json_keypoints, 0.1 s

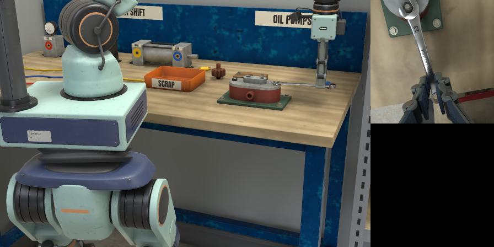R 347 -533 77, 3 -1 -100, 98 -18 3, 12. Camera -1048 -367 487, 92 14 -36, 14 -99 -2
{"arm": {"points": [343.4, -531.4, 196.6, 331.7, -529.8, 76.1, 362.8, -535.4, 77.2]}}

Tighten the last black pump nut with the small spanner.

{"arm": {"points": [318.6, -524.7, 196.7, 310.2, -521.2, 76.6, 329.1, -528.1, 76.8]}}
